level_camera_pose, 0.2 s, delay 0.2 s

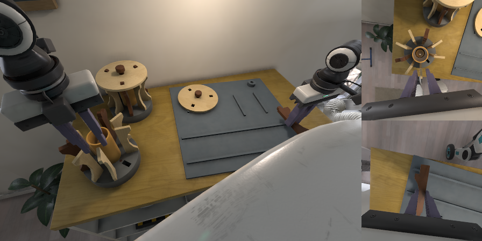R 406 460 381, 4 100 5, -95 6 -29, 21. L -204 331 207, 3 100 0, 87 -3 50, 28. Base. Head -32 50. Camera 533, 0 77 64, 100 0 0
R601615345504600505405506471021 L449583302503600500587497550028 B500500500 E500500

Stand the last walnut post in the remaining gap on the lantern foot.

R577609345488599513414497448000 L449580306511599503569490572028
